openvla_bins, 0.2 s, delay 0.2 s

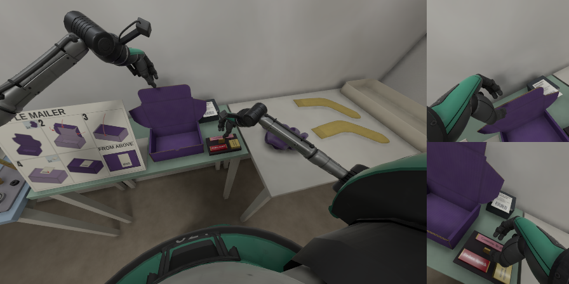R 45 -45 660, -27 64 72, -24 -77 60, 30, tips 15 24 124, 24 69 125, 6 70 125, -10 40 66, -22 38 59. L -215 -221 509, 22 46 86, 22 84 -50, 29, tips 15 -25 124, 24 -68 126, 6 -69 125, -10 -40 66, -21 -39 59. Base. Camera 577, 1 -61 -79

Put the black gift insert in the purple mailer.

128 128 128 128 128 128 80 128 128 128 128 128 128 128 128 128 128 128 128 128 128 128 128 128 128 128 128 128 76 128 128 128 128 128 128 128 128 128 128 128 128 128 128 128 128 128 128
